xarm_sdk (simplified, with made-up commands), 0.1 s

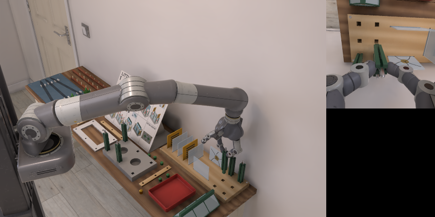R 785 -120 1021, -3 7 -100, -38 92 8, 12, tips 0 -18 175, 30 105 172, 0 17 177, -30 107 171. Camera 222 -1130 2026, 23 79 -57, 96 -29 -2
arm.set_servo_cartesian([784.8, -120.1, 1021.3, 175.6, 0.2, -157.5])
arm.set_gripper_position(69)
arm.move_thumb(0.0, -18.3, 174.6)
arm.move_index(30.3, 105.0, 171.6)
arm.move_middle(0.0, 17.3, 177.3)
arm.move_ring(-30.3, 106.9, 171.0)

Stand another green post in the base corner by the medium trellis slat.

arm.set_servo_cartesian([769.9, -114.4, 1068.1, 175.5, 0.0, -157.5])
arm.set_gripper_position(0)
arm.move_thumb(0.0, 15.0, 156.0)
arm.move_index(30.3, 99.4, 174.7)
arm.move_middle(0.0, -33.6, 143.3)
arm.move_ring(-30.3, 107.9, 170.0)
